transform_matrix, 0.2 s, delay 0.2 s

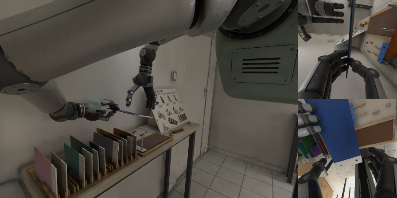R 486 -3 1043, -1 18 -98, -19 -97 -17, 108, tips 0 -64 145, 23 62 146, 0 62 147, -23 63 147. L 602 60 1007, 1 -99 -11, 0 11 -99, 0, tips 0 10 144, 23 -6 146, 0 -5 146, -23 -5 145. Base. Camera 28 496 1166, 63 -77 -14, -77 -64 5
right matrix: 0.981 -0.195 -0.010 0.486 -0.190 -0.966 0.176 -0.003 -0.044 -0.170 -0.984 1.043; gripper: 0.108; thumb: 0.000 -0.064 0.145; index: 0.023 0.062 0.146; middle: 0.000 0.062 0.147; ring: -0.023 0.063 0.147
left matrix: -1.000 -0.001 0.011 0.602 -0.011 0.113 -0.993 0.060 0.000 -0.994 -0.113 1.007; gripper: 0.000; thumb: 0.000 0.010 0.144; index: 0.023 -0.006 0.146; middle: 0.000 -0.005 0.146; ring: -0.023 -0.005 0.145
base: 0.000 0.000 0.000

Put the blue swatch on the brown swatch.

right matrix: 1.000 0.018 -0.019 0.485 0.021 -0.984 0.174 0.001 -0.015 -0.174 -0.985 1.037; index: 0.023 0.062 0.147; ring: -0.023 0.062 0.147
left matrix: -1.000 -0.002 0.015 0.602 -0.015 0.103 -0.995 0.057 0.000 -0.995 -0.103 1.006; thumb: 0.000 -0.010 0.133; index: 0.023 0.004 0.141; middle: 0.000 0.009 0.139; ring: -0.023 0.004 0.141
